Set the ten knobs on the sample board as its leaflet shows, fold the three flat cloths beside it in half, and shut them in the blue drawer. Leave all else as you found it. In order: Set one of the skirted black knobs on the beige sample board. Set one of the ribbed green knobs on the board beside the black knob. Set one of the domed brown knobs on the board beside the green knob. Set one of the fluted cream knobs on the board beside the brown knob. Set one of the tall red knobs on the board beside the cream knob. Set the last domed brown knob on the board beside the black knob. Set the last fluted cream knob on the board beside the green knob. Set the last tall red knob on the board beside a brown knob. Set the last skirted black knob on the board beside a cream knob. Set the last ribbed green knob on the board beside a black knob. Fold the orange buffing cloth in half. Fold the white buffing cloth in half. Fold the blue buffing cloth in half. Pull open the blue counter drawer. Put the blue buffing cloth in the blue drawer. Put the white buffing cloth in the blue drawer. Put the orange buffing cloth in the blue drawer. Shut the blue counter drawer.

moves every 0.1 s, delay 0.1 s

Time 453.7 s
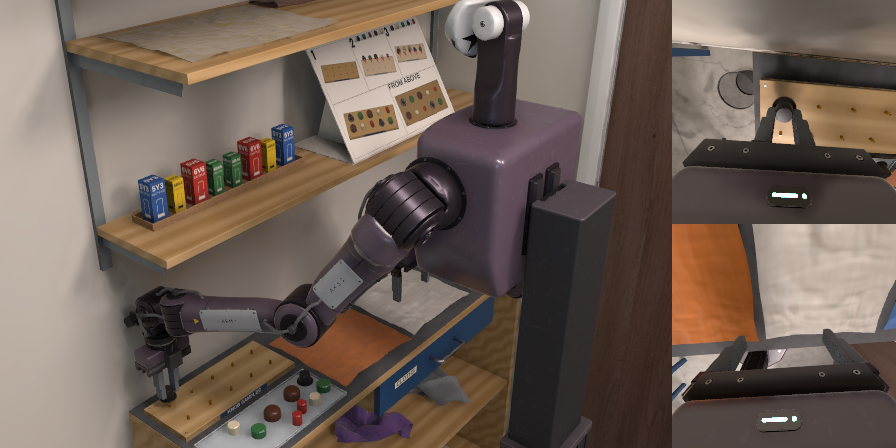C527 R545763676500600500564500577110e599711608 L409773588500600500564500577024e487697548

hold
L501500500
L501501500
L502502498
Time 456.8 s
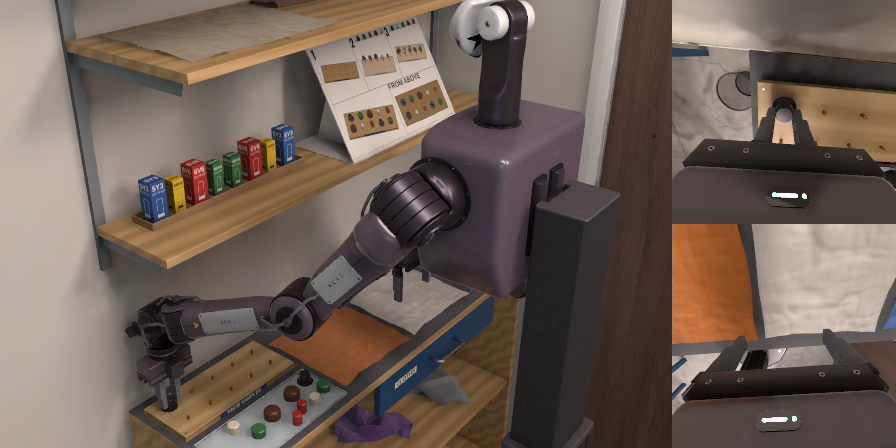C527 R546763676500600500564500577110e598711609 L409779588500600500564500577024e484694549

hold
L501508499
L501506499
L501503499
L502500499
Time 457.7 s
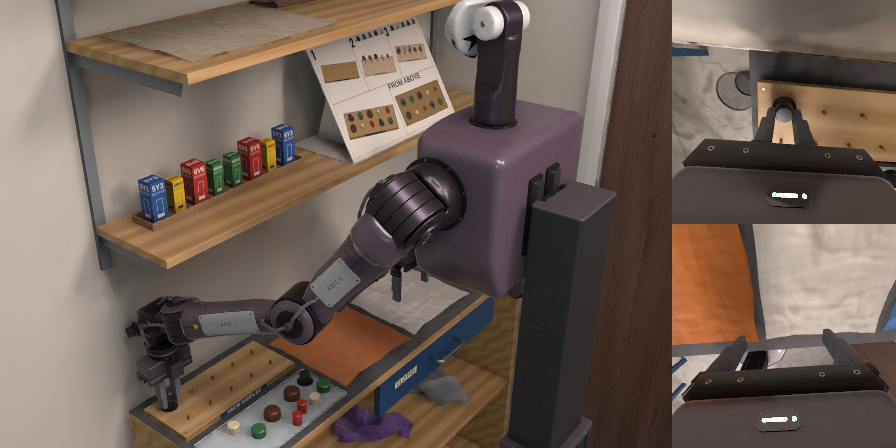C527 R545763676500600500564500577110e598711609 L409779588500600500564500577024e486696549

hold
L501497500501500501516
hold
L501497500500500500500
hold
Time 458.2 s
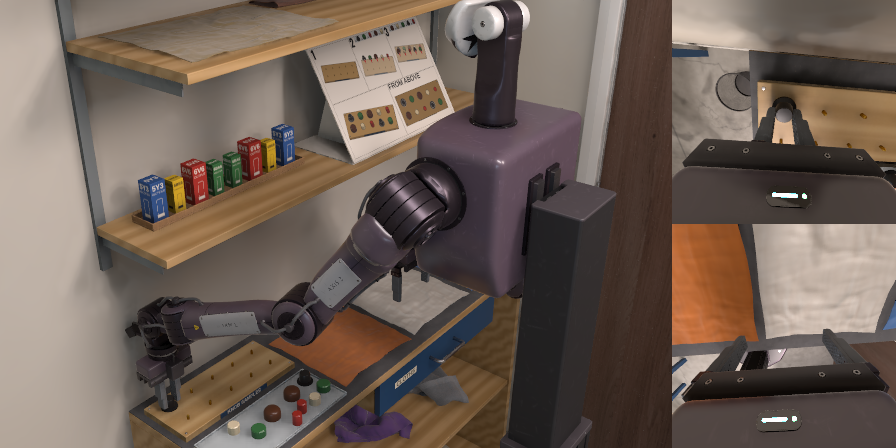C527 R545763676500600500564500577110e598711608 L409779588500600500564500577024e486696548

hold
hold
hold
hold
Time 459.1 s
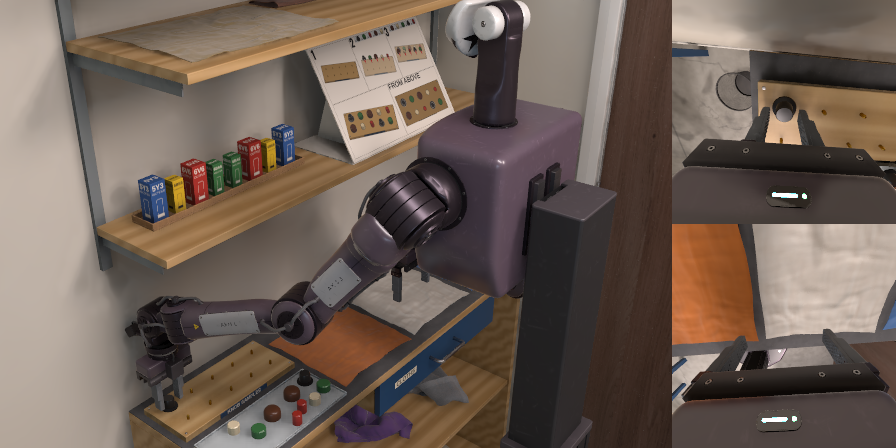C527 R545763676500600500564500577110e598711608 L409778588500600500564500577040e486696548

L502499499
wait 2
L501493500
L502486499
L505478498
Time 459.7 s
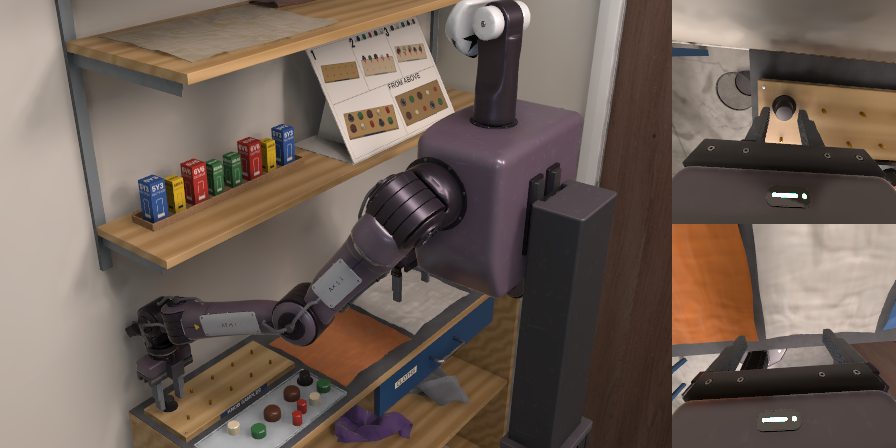C527 R545763676500600500564500577110e598711608 L409776588500600500564500577040e487697548

L510474497
L521482493
L531494488
L536500486
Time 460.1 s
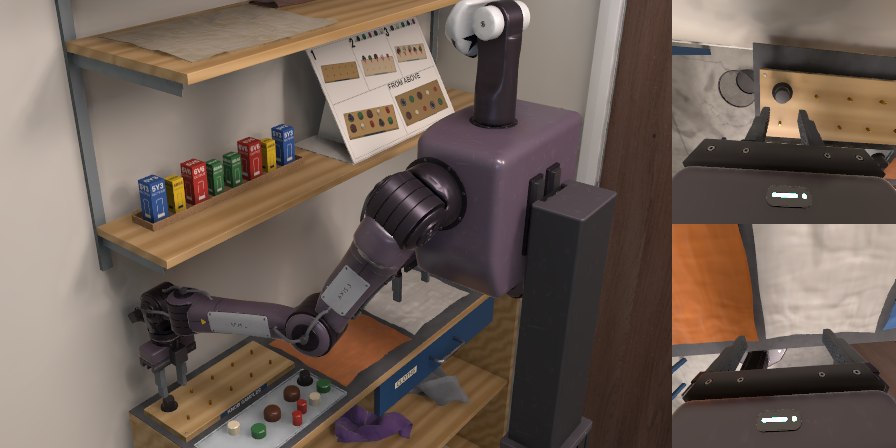C527 R545763676500600500564500577110e599711608 L415768585500600500564500577040e498704544

L537502486
L537502486
L537502486
L538502486
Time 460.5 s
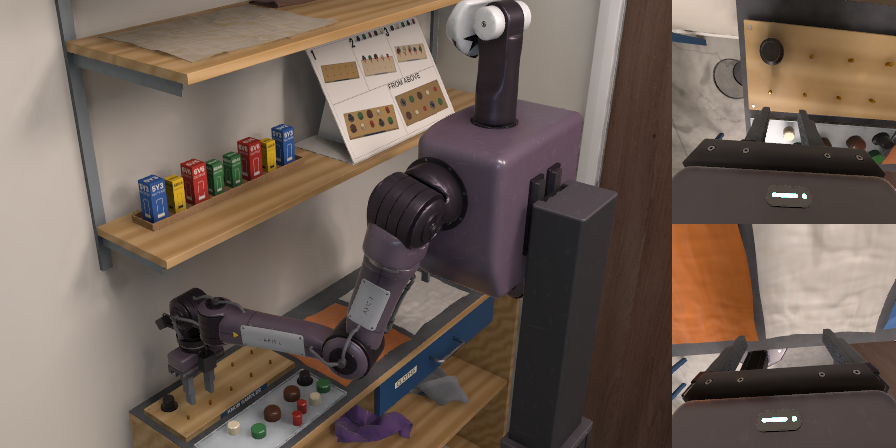C527 R545763676500600500564500577110e598711608 L431769580500600500564500577040e514710538

L537502486
L537502486
L537502486
L535504487
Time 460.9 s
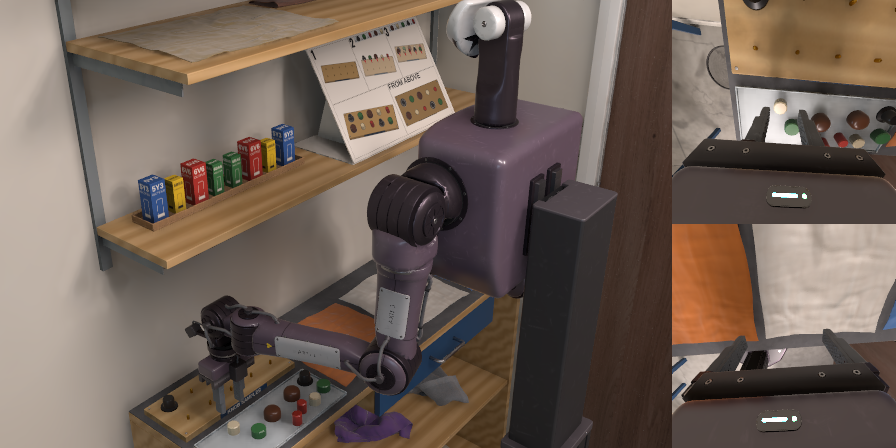C527 R545763676500600500564500577110e598711609 L448770574500600500564500577040e530712531

L531509489
L520519492
L509528496
L502525498
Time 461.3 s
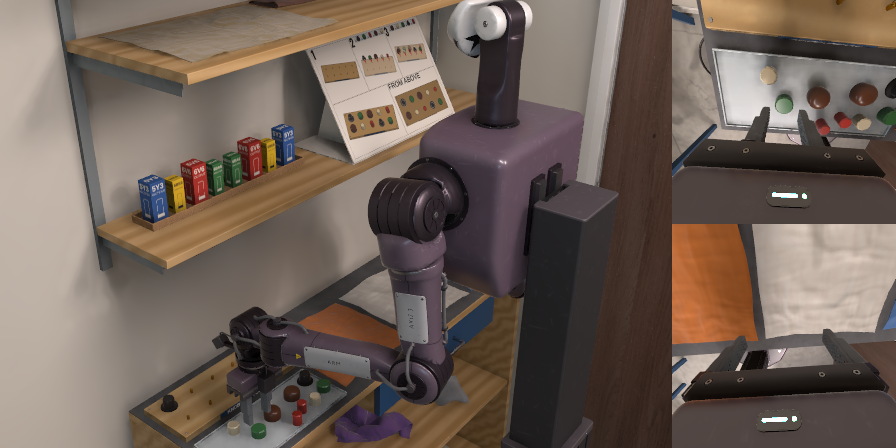C527 R545763676500600500564500577110e598711609 L459775570500600500564500577040e537711526

L500516500
L501507500
hold
L501499499
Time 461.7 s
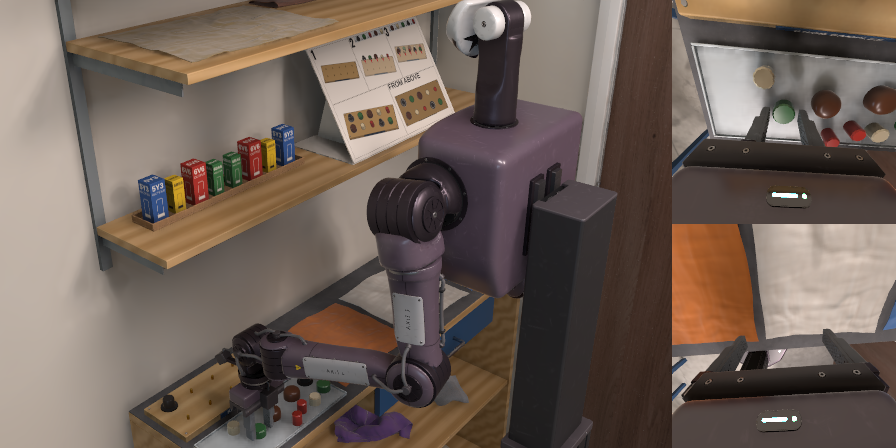C527 R545763676500600500564500577110e598711609 L459783570500600500564500577040e536711525

hold
hold
hold
L500499500
L499499500
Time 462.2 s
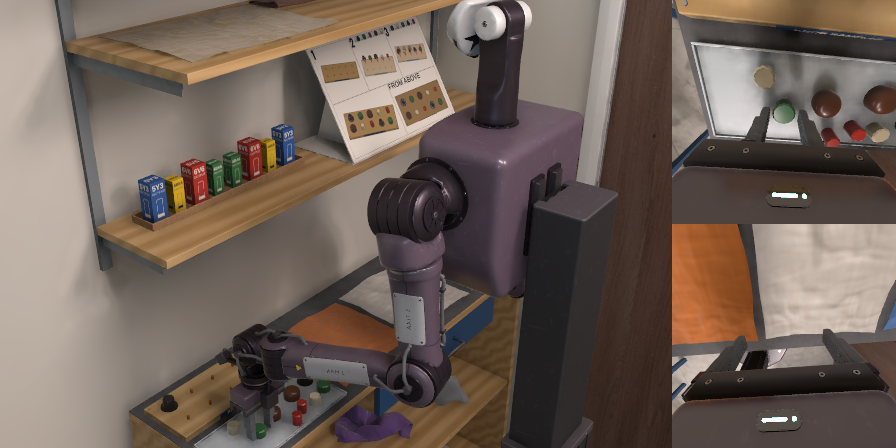C527 R545763676500600500564500577110e598711609 L459783570500600500564500577040e536711525

L500499500
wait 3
L501500500500500500460
hold
hold
L500499499
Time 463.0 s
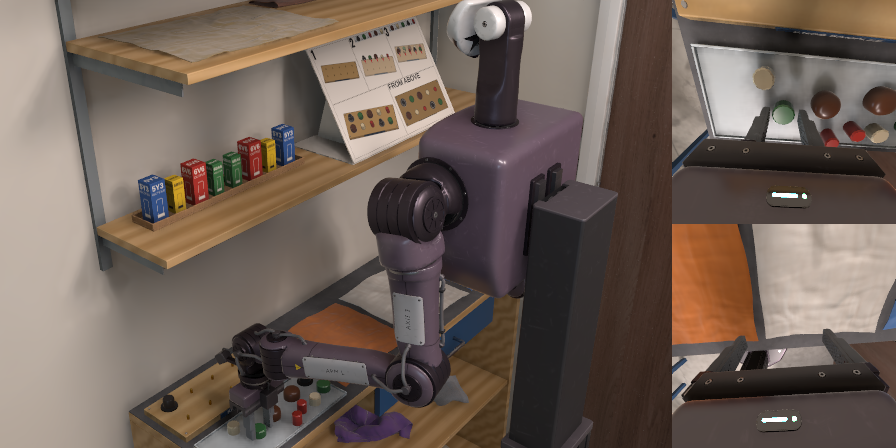C527 R545763676500600500564500577110e598711609 L459783570500600500564500577040e536711525

hold
hold
hold
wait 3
L501494500
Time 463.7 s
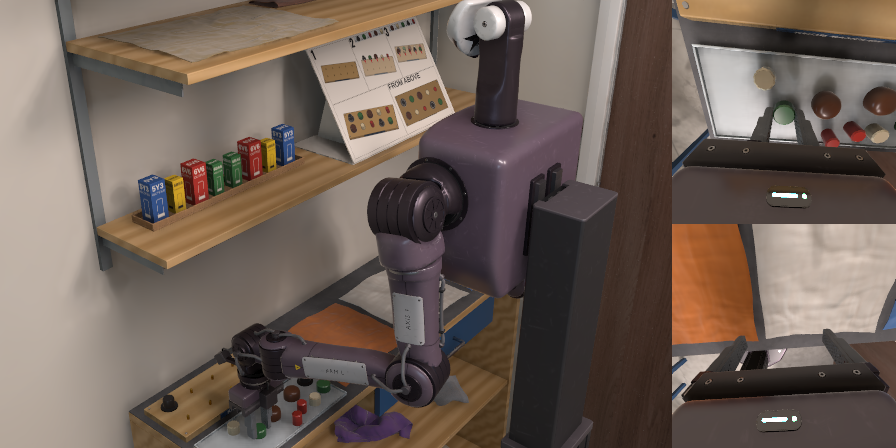C527 R545763676500600500564500577110e598711609 L459783570500600500564500577030e536711525

L501486500
L500476500
L497469502
L488476509
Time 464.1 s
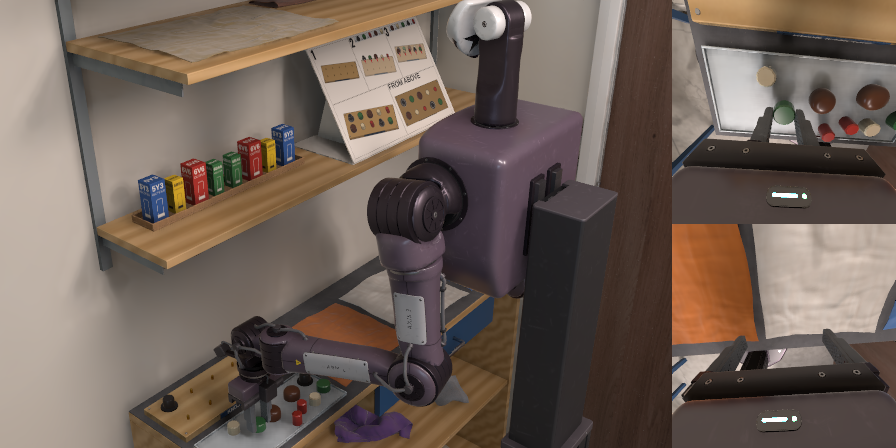C527 R545763676500600500564500577110e598711609 L459777570500600500564500577030e537711526

L478488517
L471496522
L469499523
L469499524
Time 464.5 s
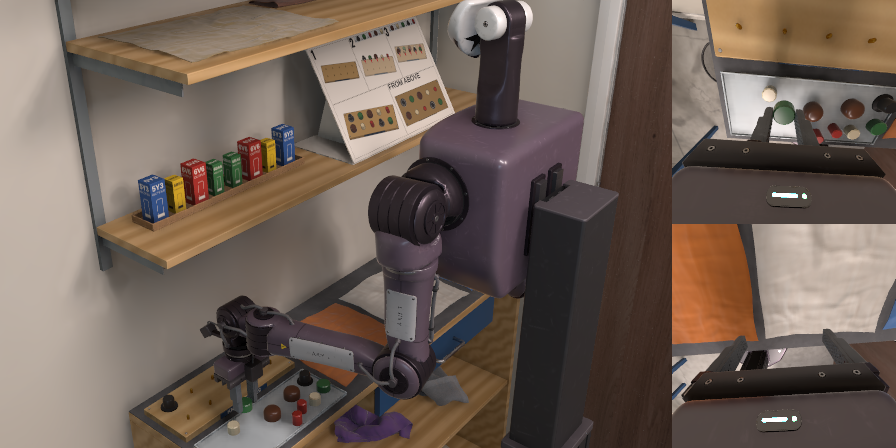C527 R545763676500600500564500577110e598711609 L450770577501600500564500577030e528712532

L470499523
L470499523
L470498523
L470498524
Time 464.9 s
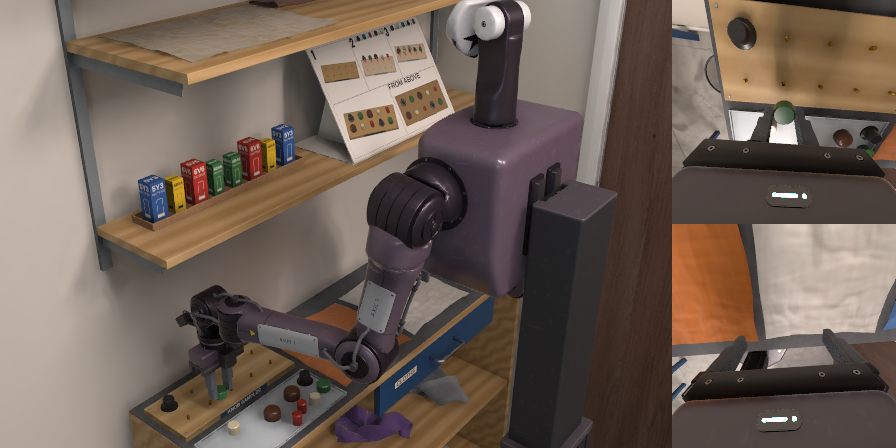C527 R545763676500600500564500577110e598711609 L435770587501600500564500577030e512709540

L470500523
L473503521
L478506518
L488509510
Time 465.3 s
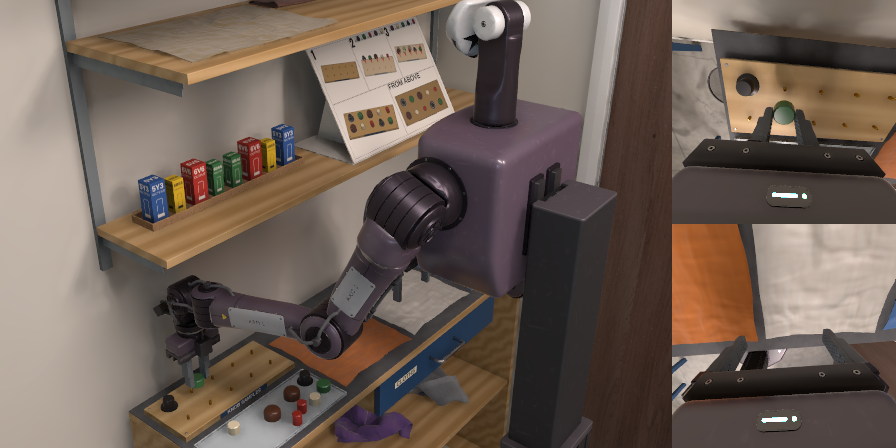C527 R545763676500600500564500577110e599711608 L421772599501600500564500577030e494700551

L497509503
L501506499
hold
hold
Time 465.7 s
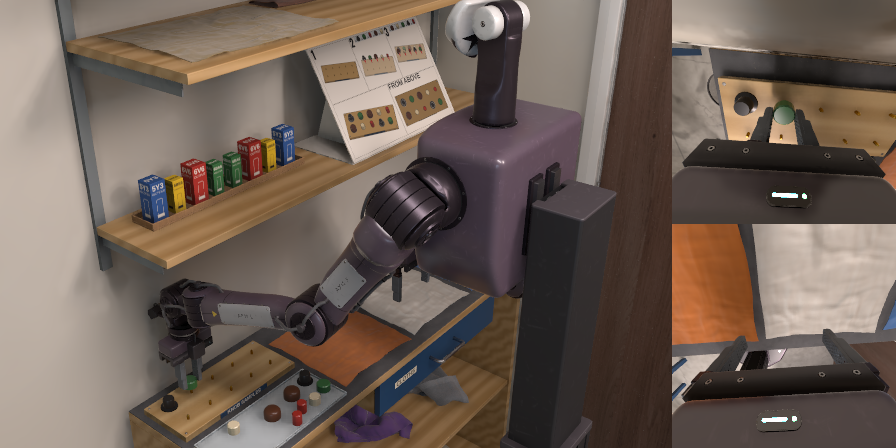C527 R545763676500600500564500577110e599711608 L418775600500600500564500577030e492699552

hold
hold
hold
L502498500
hold
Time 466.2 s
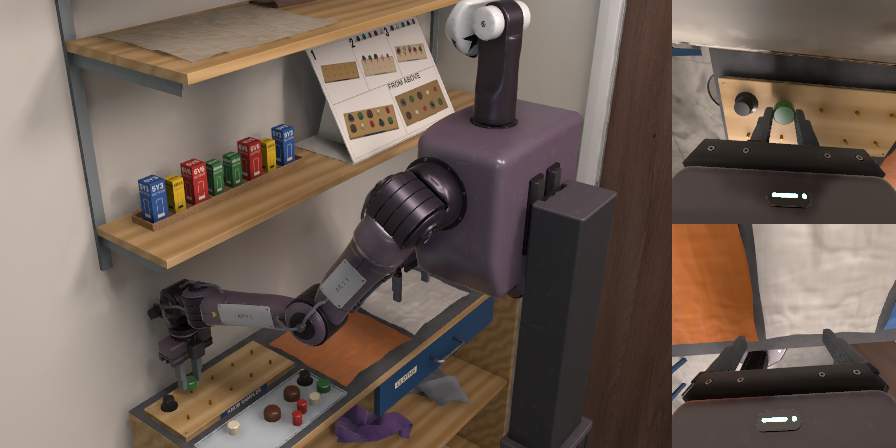C527 R545763676500600500564500577110e599711608 L418775600500600500564500577030e492699552

hold
hold
L502500499
L502501500
L502502500
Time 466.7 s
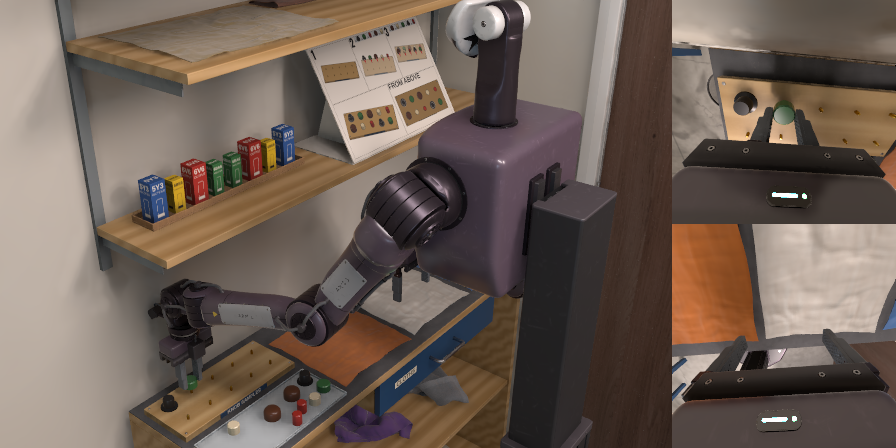C527 R545763676500600500564500577110e599711608 L418775600500600500564500577030e492699552

L501504500
L501505499
L501505499
L502505499
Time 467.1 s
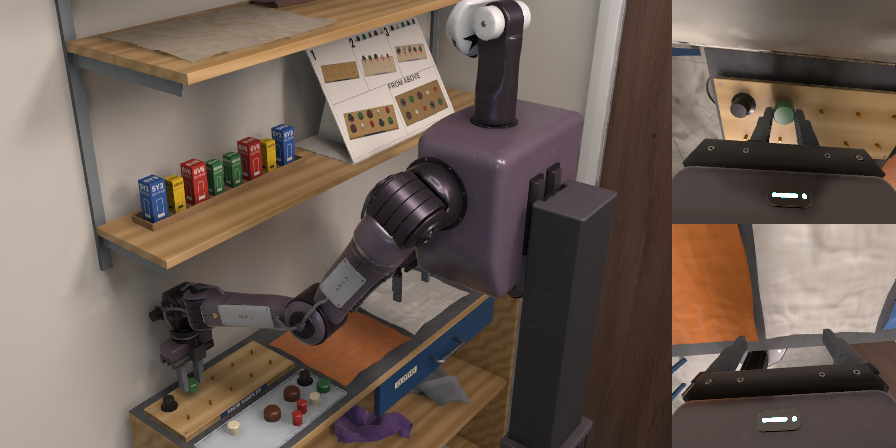C527 R545763676500600500564500577110e599711608 L419778600500600500564500577030e491698552

L502506500
L502508500
L502509500
L502509500
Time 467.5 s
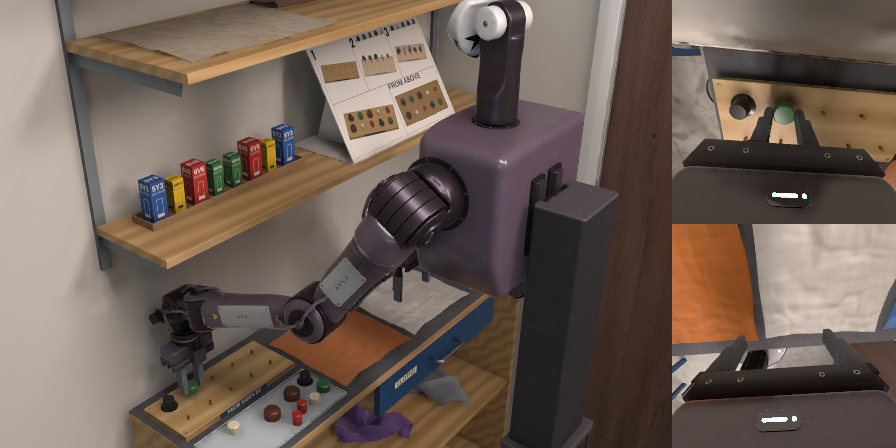C527 R545763676500600500564500577110e598711609 L418779600500600500564500577030e491698552

L502508500
hold
L502506500
hold
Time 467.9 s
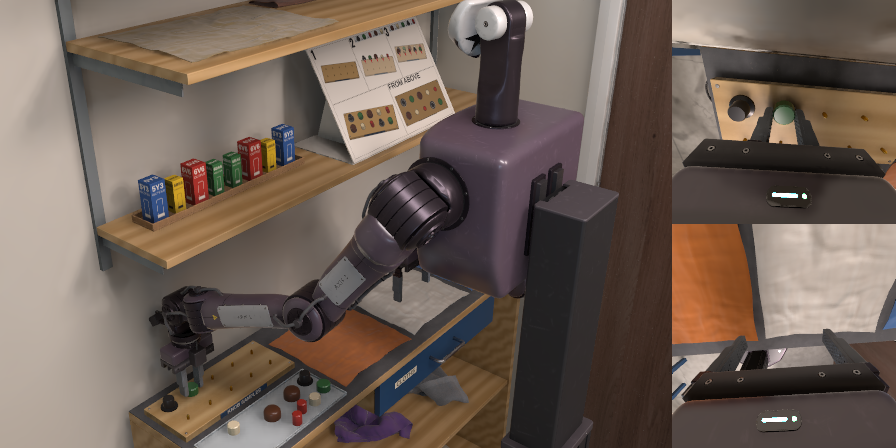C527 R545763676500600500564500577110e598711609 L418780600500600500564500577030e490697553

hold
L502505500
L502504500
L502501500
L502499500
L502498500
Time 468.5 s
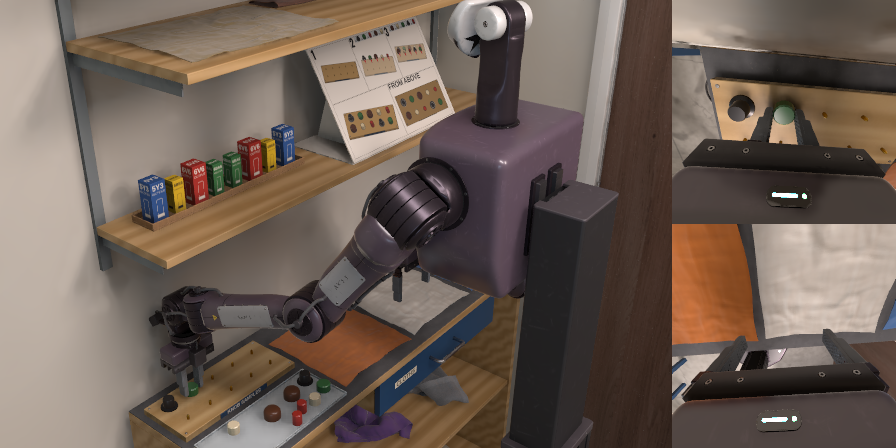C527 R545763677500600500564500577110e598711609 L418780600500600500564500577030e491698552

L502497500
hold
hold
L502497500500500500512
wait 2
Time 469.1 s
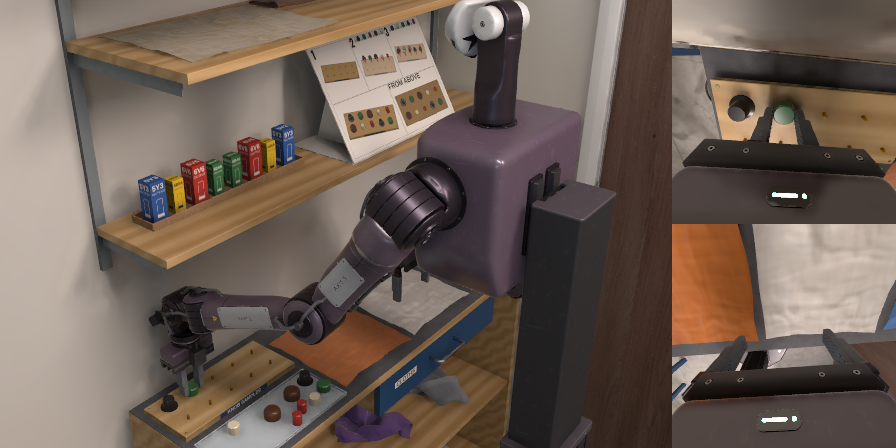C527 R545763676500600500564500577110e598711608 L418780600500600500564500577030e491698552

hold
L502498500
hold
hold
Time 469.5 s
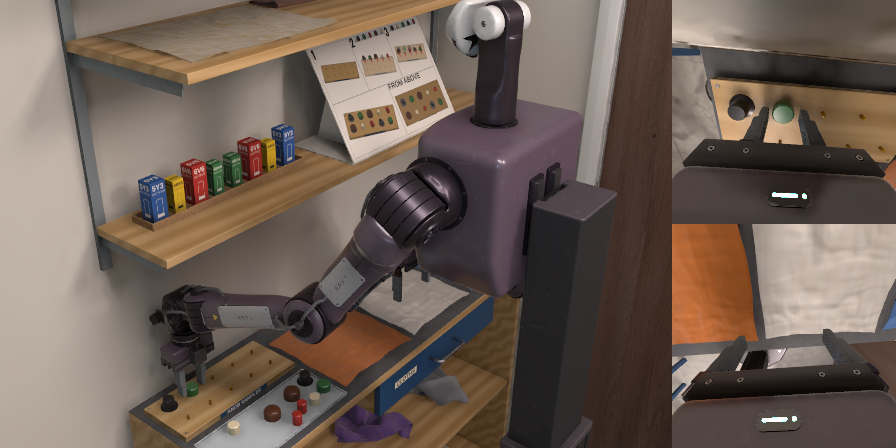C527 R545763676500600500564500577110e599711608 L419779600500600500564500577042e491698552

hold
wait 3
L502499498
hold
hold
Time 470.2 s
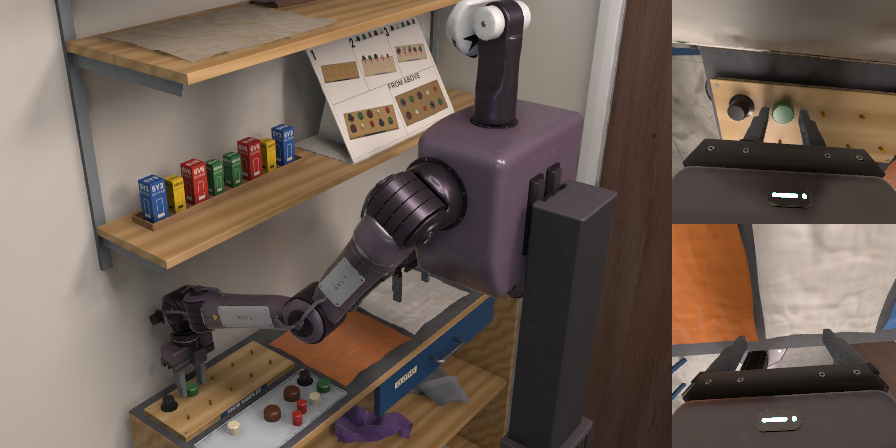C527 R545763676500600500564500577110e598711608 L419779600500600500564500577042e491698552

hold
L501493499
L501485499
L505476498
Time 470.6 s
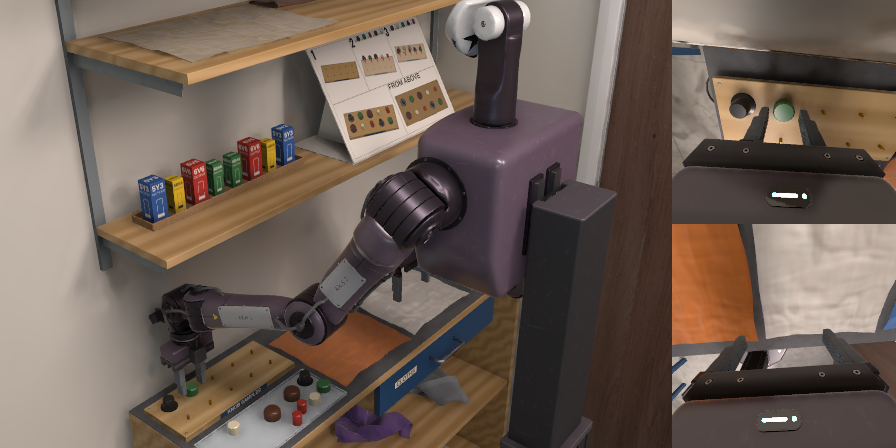C527 R545763676500600500564500577110e598711608 L419777600500600500564500577042e492698552

L510471496
L521480491
L533493487
L539501485500500500500
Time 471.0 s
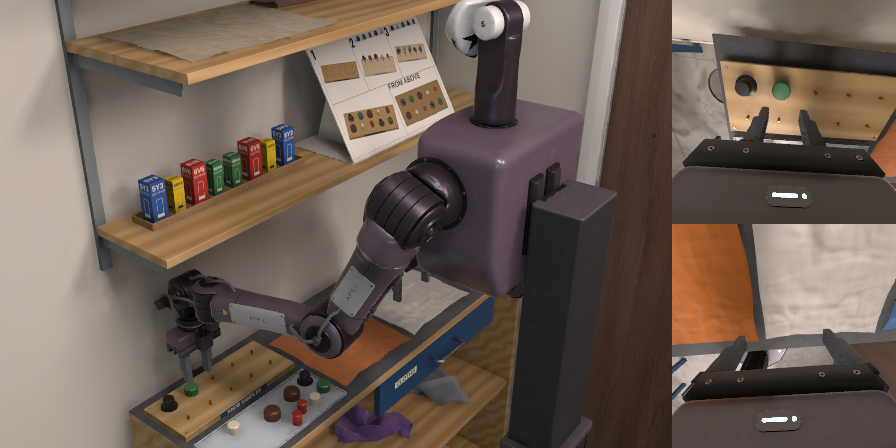C527 R545763676500600500564500577110e598711608 L427768597500600500564500577042e503705547

L540502485
L540502485
L540503485500500500503
L540503484
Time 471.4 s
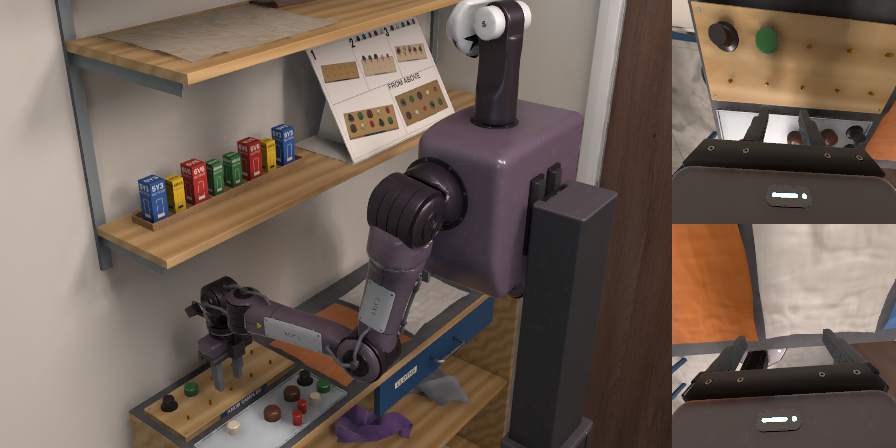C527 R545763676500600500564500577110e598711608 L443769591500600500564500577042e515710540

L540503484
L539504485
L535507487
L523518491
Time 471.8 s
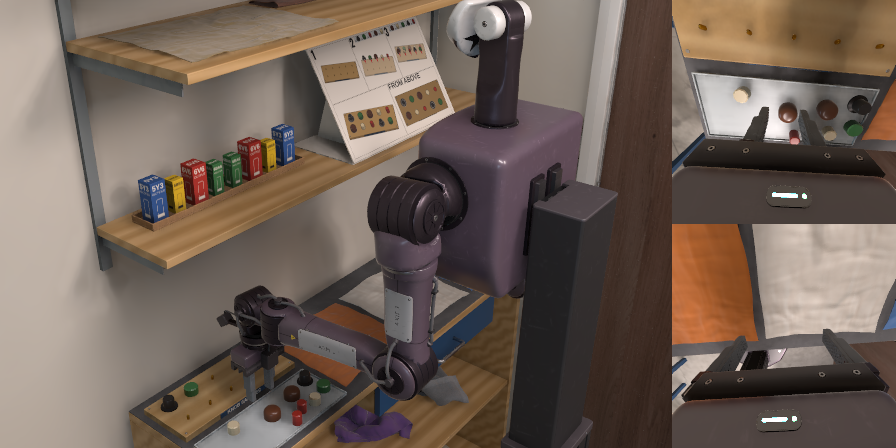C527 R545763676500600500564500577110e598711609 L460771585500600500564500577042e530712530

L511529495
L504527498
L501517500
L500507500
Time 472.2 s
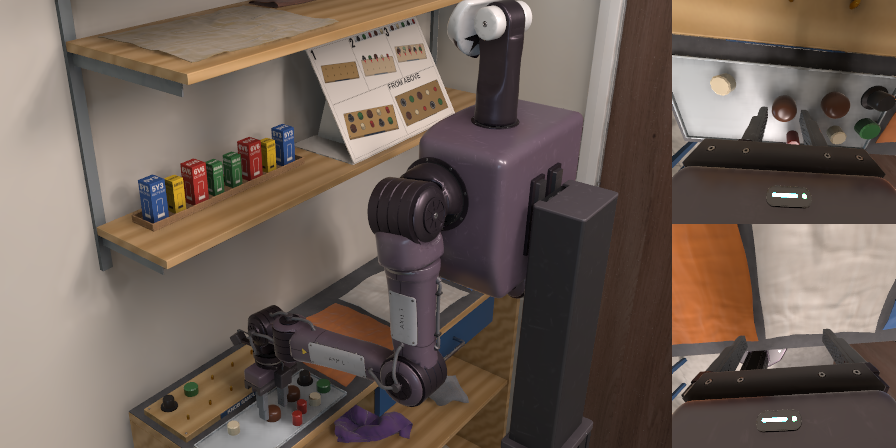C527 R545763676500600500564500577110e598711609 L465781583500600500564500577045e534712526

hold
hold
L501499499
hold
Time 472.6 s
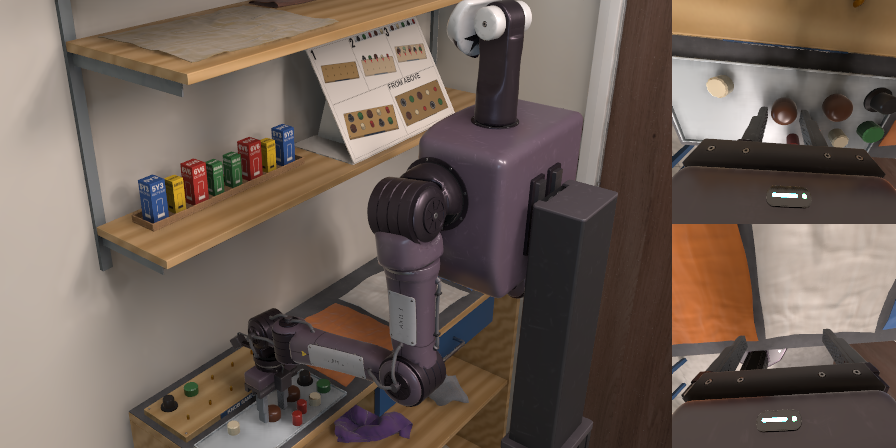C527 R545763676500600500564500577110e598711609 L465782583500600500564500577045e533712526

hold
hold
L500500500
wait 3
L500499499500500500460
L500499499500500500460
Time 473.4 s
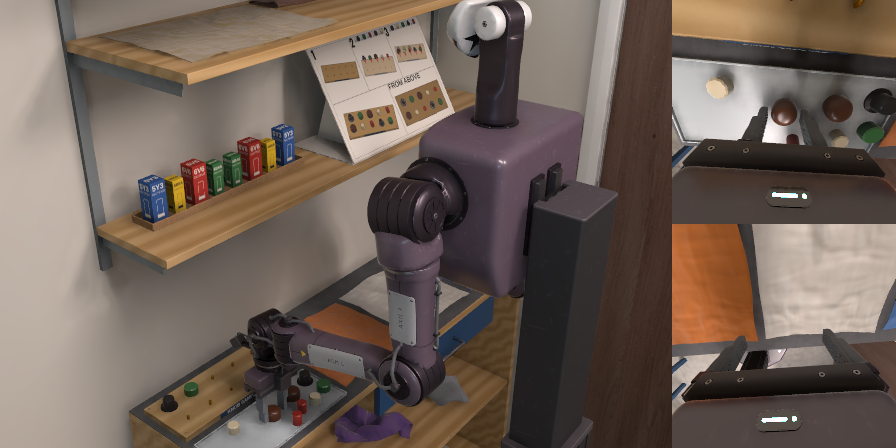C527 R545763676500600500564500577110e598711609 L465783583500600500564500577045e533712526

L501499500500500500460
hold
L501500499500500500463
hold
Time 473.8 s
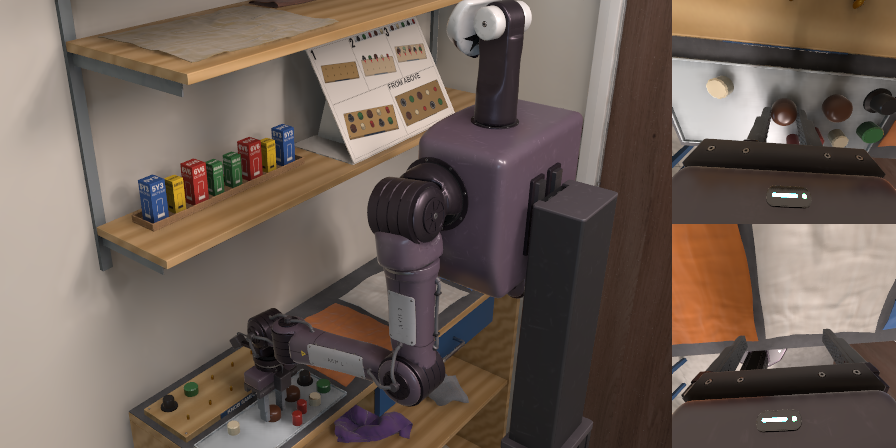C527 R545763676500600500564500577110e598711609 L465783583500600500564500577036e533712526

hold
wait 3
L501493499
L500485500
L499474501
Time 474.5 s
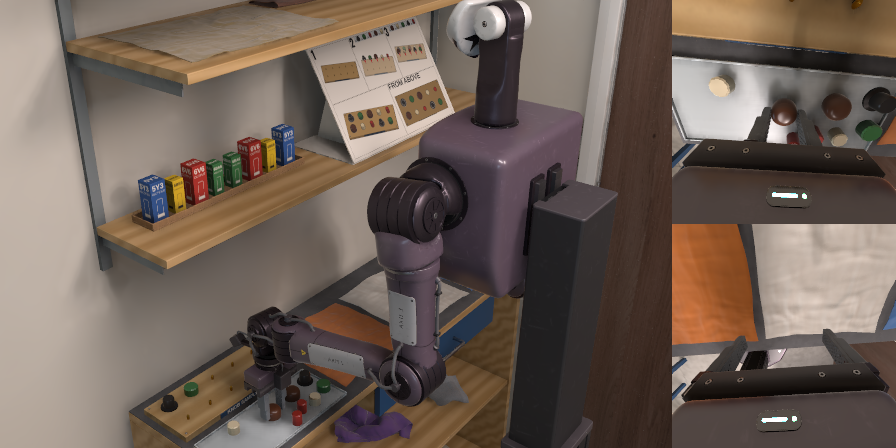C527 R545763676500600500564500577110e598711609 L465781583500600500564500577036e533712526

L496468504
L485477512
L474490520
L468497525
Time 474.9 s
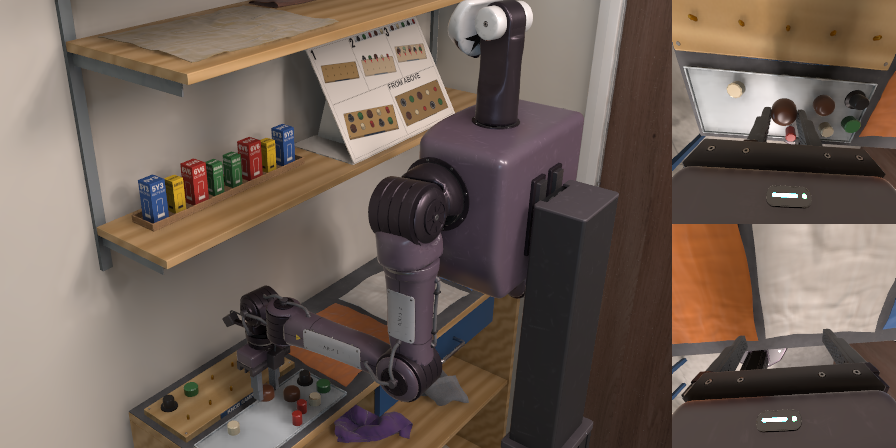C527 R545763676500600500564500577110e598711609 L460770587500600500564500577036e532712529

L467499526
L467499526
L468498526
L468498526
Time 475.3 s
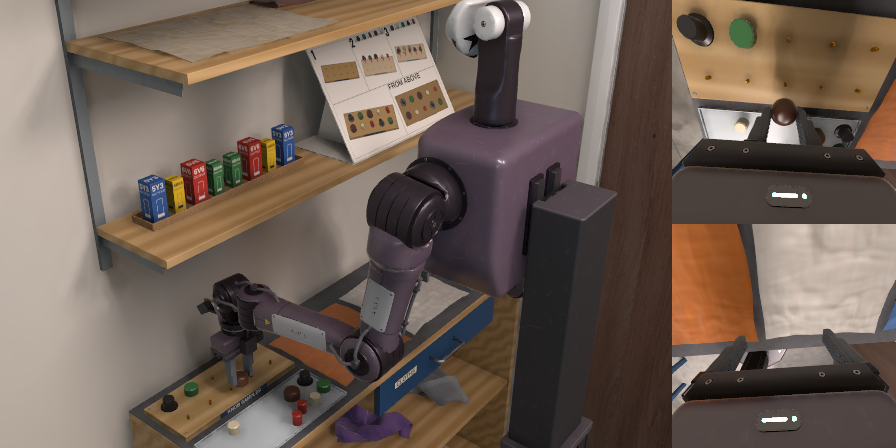C527 R545763677500600500564500577110e598711609 L443770600501600499564500577036e513709543

L468499526
L471502524
L475506520
L486510511
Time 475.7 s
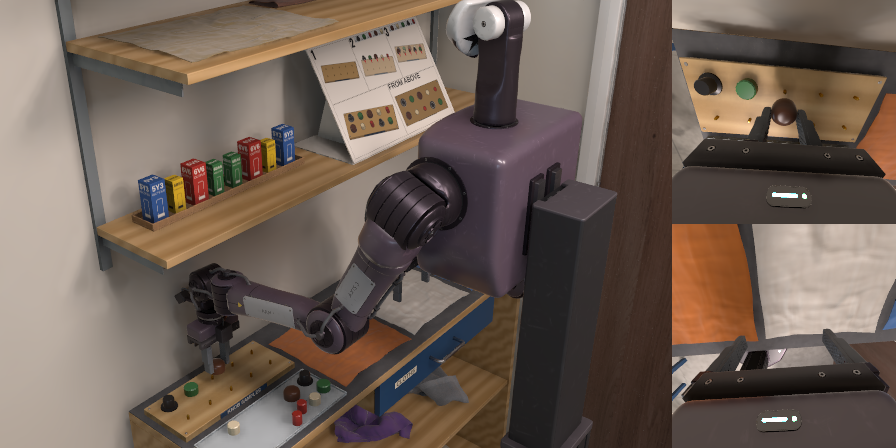C527 R545763677500600500564500577110e599711608 L429772611501600499564500577036e498701554

L496510503
L501506499
hold
hold
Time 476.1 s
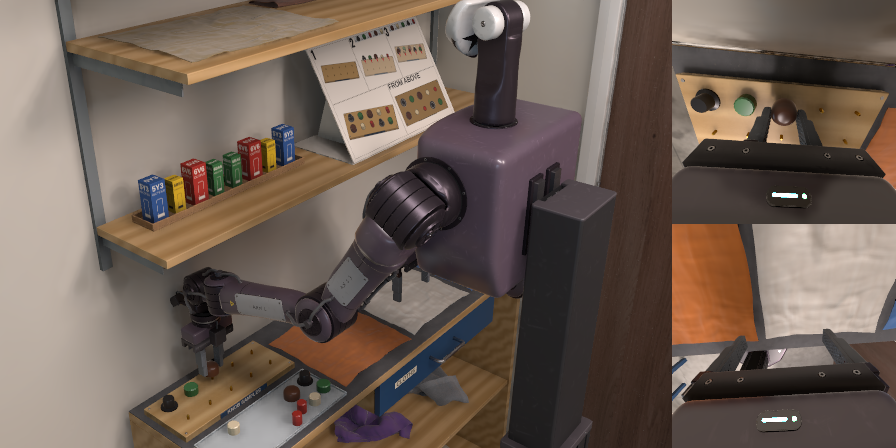C527 R545763676500600500564500577110e599711608 L428775612500600500564500577036e496700555

hold
L501500499
L502501499
L502503499
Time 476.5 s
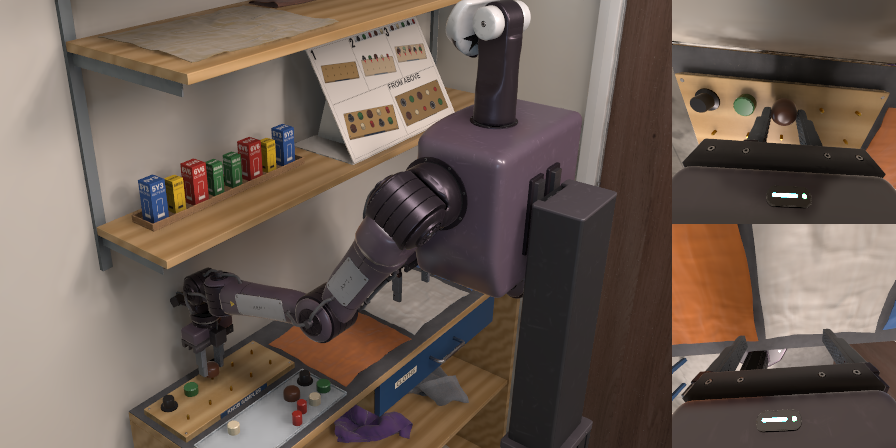C527 R545763676500600500564500577110e598711608 L428775612500600500564500577036e496700555

L502504499
L502505499
L501505499
L501505499
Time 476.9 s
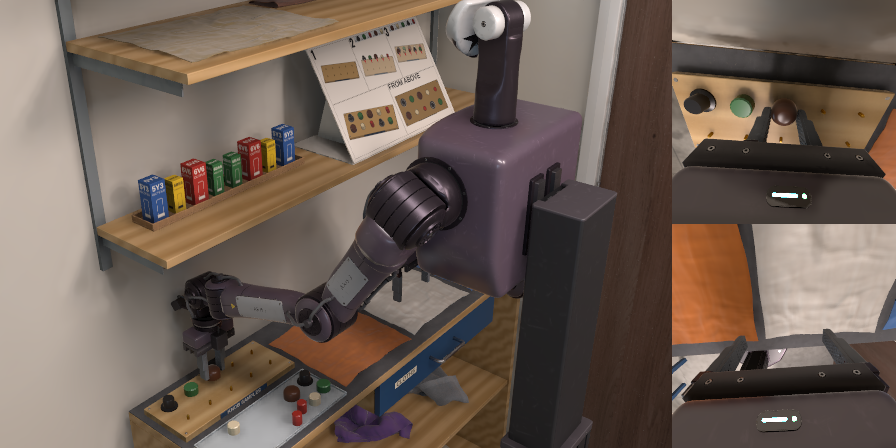C527 R545763676500600500564500577110e599711608 L428778612500600500564500577036e496699556

L501506499
L501509499
L501511499
L501510499
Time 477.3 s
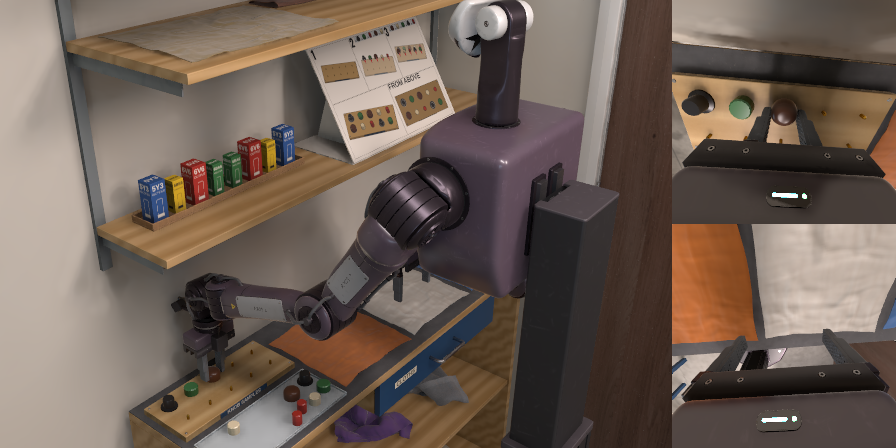C527 R545763676500600500564500577110e598711609 L428779612500600500564500577036e495699556

L501508499
L501507499
hold
hold
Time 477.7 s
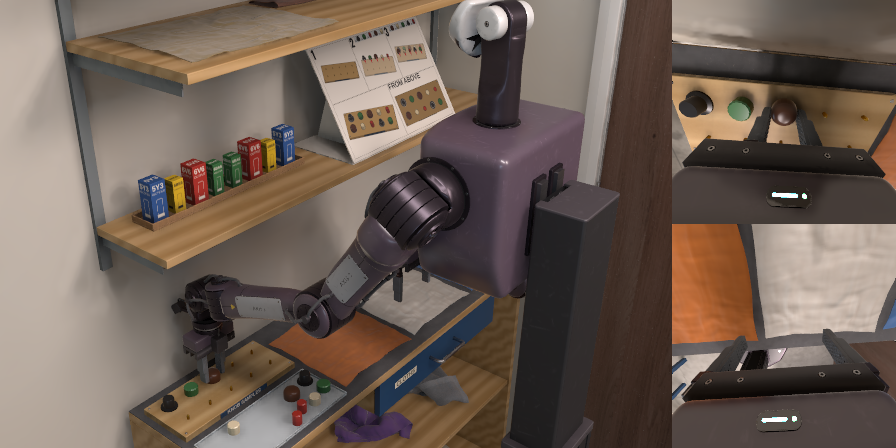C527 R546763676500600500564500577110e598711609 L428780612500600500564500577036e495698557

L501506499
L501505499
L501502499
L501500499
L501498499
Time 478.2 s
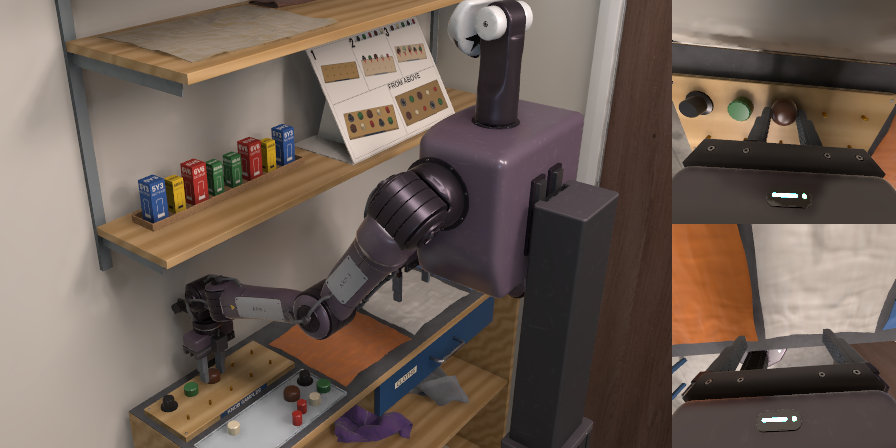C527 R545763677500600500564500577110e598711609 L428780612500600500564500577036e495699556

L501497499
hold
hold
L501497499501500500510
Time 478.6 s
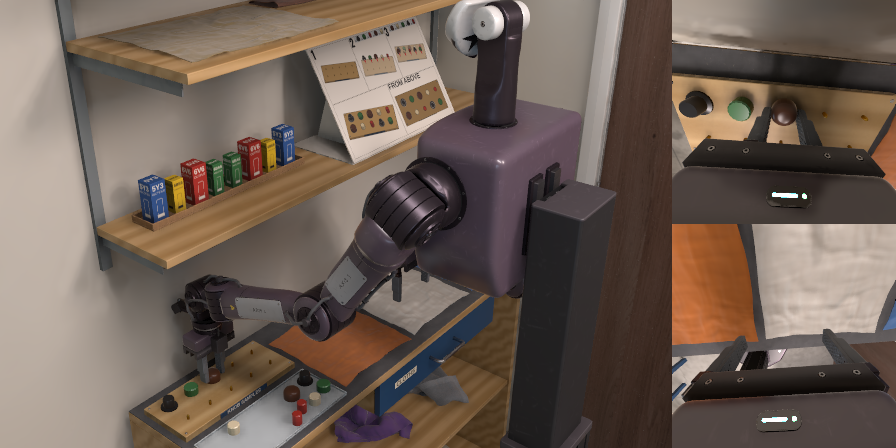C527 R545763677500600500564500577110e598711608 L428780612500600500564500577036e496699556

hold
hold
hold
hold
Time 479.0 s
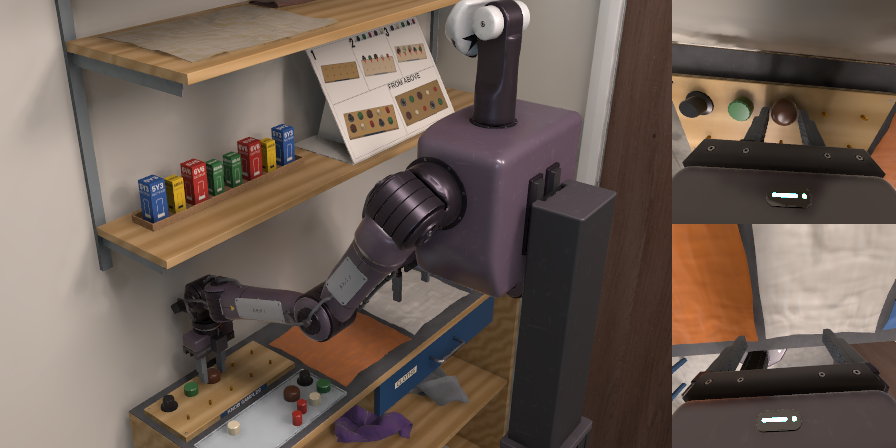C527 R545763676500600500564500577110e598711608 L428779612500600501564500577046e496699556

hold
hold
hold
hold
hold
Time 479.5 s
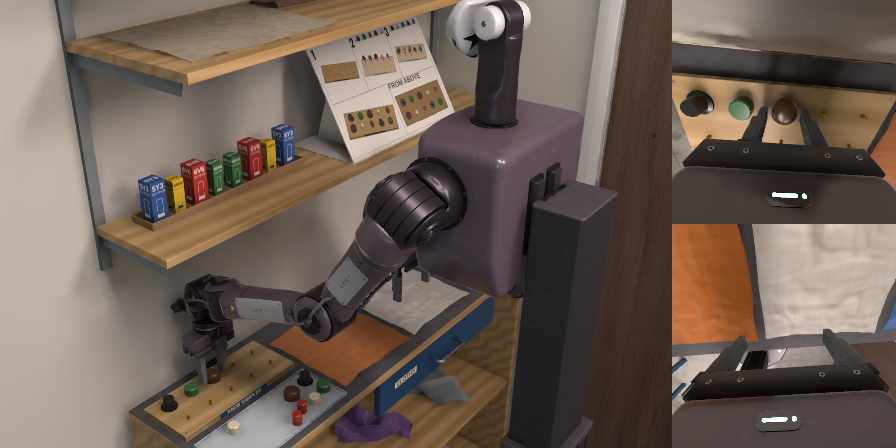C527 R545763676500600500564500577110e598711608 L428779612500600500564499577046e496699556

hold
hold
L502499499
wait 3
L501493499
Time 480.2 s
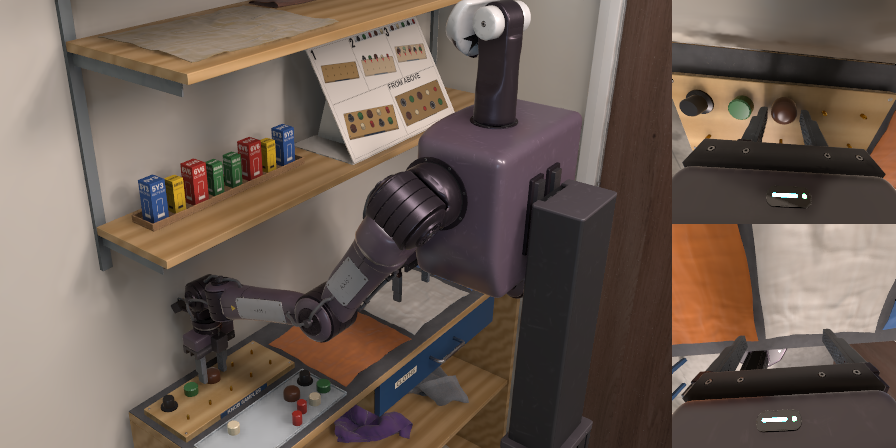C527 R545763676500600500564500577110e598711608 L429779612500600500564499577046e496700556

L502486498
L502478497
L503473493500500500497
L508480482
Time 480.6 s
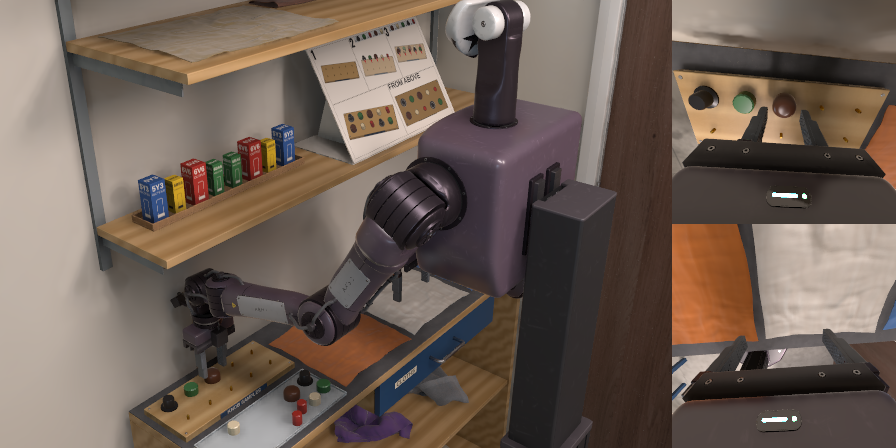C527 R545763676500600500564500577110e598711608 L429772611500600501563499577046e499702553

L513492472
L514499465
L515502463
L515503463
